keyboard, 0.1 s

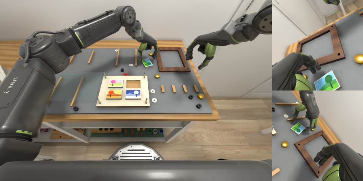R 240 274 345, 0 100 -1, -39 1 92, 49, tips 15 15 125, 23 79 125, 7 79 125, -10 41 66, -21 39 60. L 61 350 476, -1 100 -1, -94 -1 -34, 58, tips 15 -10 124, 23 -83 126, 6 -83 125, -10 -40 66, -22 -39 59. Base. Head 0 54. Camera 410, 0 81 59, 100 0 0

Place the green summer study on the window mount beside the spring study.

R> f2 s5 q1 x12 thumb 0 10 0 index 0 -11 0 middle 0 -11 0 L> f9 w1
